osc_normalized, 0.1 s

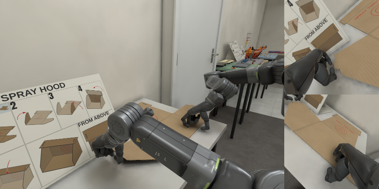R 428 -85 801, 0 22 -98, 96 -26 -6, 30, tips 16 16 107, 16 79 108, 6 44 74, -10 40 66, -21 39 59. L 714 180 823, 0 0 -100, -87 50 0, 4, tips 18 -33 104, 19 -58 105, 6 -45 62, -10 -43 56, -22 -42 51. Camera 520 544 1202, 22 -91 -35, -97 -22 -3

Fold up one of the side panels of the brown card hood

[0.000, 0.000, 0.000, 0.000, 0.000, 0.000, 0.34, 0.000, 0.000, 0.000, 0.000, 0.000, 0.000, 0.000, 0.000, 0.000, 0.000, 0.000, 0.000, 0.000, 0.000, 0.000, -0.019, -0.025, -0.014, 0.000, 0.000, 0.000, 0.95, 0.000, -0.018, 0.001, 0.002, 0.024, 0.000, 0.000, 0.000, 0.000, 0.000, 0.000, 0.000, 0.000, 0.000, 0.000]
